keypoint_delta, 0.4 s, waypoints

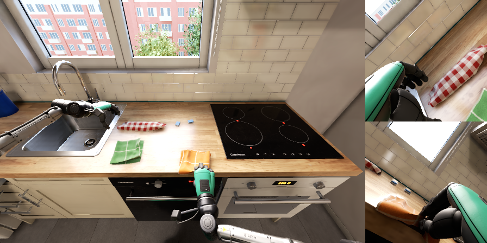R 64 553 334, -1 66 75, 0 -75 66, 0, tips 13 39 125, 20 54 127, 3 53 127, -13 47 122, -27 49 109. L -346 425 534, 6 97 23, -24 24 -94, 73, tips 15 -3 125, 21 -90 125, 4 -91 126, -13 -91 122, -28 -93 108. Base. Head 0 39. Camera 733, 0 63 77, 100 0 0

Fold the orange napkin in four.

R499509488502494505502493504t505527489i500484494m502491495r500500500l500500500 L500500500501499504499501496t500500500i500500500m500500500r500500500l500500500 B500500500 E501500
